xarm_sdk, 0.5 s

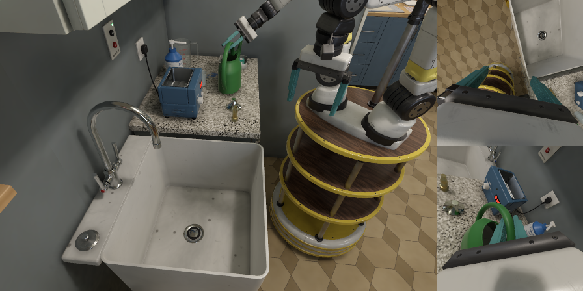R 338 -574 579, 82 -21 -53, 31 -62 72, 19. L 553 34 659, 0 0 -100, 26 -97 0, 110. Camera 1134 331 1044, -47 -57 -67, -77 64 1
right.set_servo_cartesian([338.3, -573.7, 579.4, 126.5, -26.3, 57.6])
right.set_gripper_position(150)
left.set_servo_cartesian([552.7, 33.7, 658.6, -180.0, -0.2, 14.9])
left.set_gripper_position(850)

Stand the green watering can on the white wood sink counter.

right.set_servo_cartesian([336.6, -573.5, 572.5, 126.9, -26.0, 57.4])
right.set_gripper_position(0)
left.set_servo_cartesian([552.5, 33.9, 658.7, -180.0, -0.2, 14.9])
